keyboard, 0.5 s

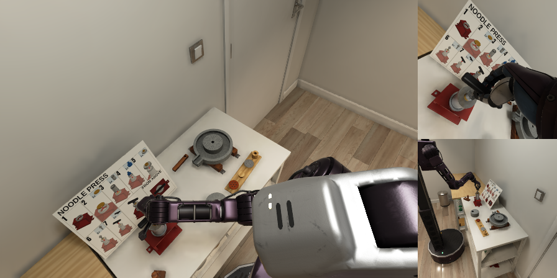R -267 857 307, 0 100 0, -75 0 66, 14, tips 13 25 104, 20 52 105, 6 52 105, -8 35 47, -18 35 43. Base. Camera 1097, -5 80 59, 100 7 0

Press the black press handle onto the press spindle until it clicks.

> a3 f8 s3 j1 x14
